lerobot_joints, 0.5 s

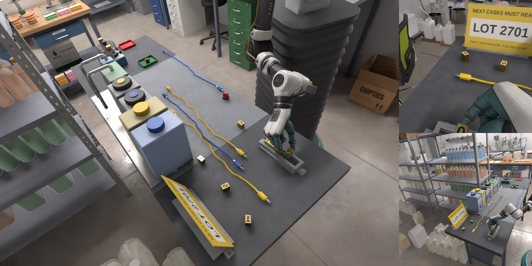R joints 0 12 98 -18 -59 91, 496 -359 57, 54 19 -82, 34 -94 0, 10, tips 15 29 124, 16 63 125, 6 45 63, -10 43 56, -22 42 51. Torso joints 443. Base. Camera 877 -686 685, -67 9 -74, 27 95 -14
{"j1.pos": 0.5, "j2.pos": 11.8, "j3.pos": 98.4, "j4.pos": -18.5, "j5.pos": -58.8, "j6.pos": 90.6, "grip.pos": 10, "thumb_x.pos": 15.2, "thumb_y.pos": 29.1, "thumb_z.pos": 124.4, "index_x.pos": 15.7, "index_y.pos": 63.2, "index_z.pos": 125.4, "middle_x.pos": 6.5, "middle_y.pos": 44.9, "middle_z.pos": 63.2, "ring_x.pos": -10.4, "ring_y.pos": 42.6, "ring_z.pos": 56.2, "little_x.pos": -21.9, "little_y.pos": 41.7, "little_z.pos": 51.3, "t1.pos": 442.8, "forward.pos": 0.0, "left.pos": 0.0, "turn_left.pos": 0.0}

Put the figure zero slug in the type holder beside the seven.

{"j1.pos": 0.0, "j2.pos": 11.3, "j3.pos": 96.6, "j4.pos": -20.0, "j5.pos": -57.2, "j6.pos": 92.5, "grip.pos": 0, "thumb_x.pos": 16.6, "thumb_y.pos": 40.1, "thumb_z.pos": 121.8, "index_x.pos": 17.0, "index_y.pos": 52.6, "index_z.pos": 122.2, "middle_x.pos": 6.5, "middle_y.pos": 44.4, "middle_z.pos": 63.2, "ring_x.pos": -10.6, "ring_y.pos": 42.8, "ring_z.pos": 55.8, "little_x.pos": -21.3, "little_y.pos": 40.9, "little_z.pos": 51.6, "t1.pos": 442.8, "forward.pos": 0.0, "left.pos": -0.2, "turn_left.pos": 0.0}
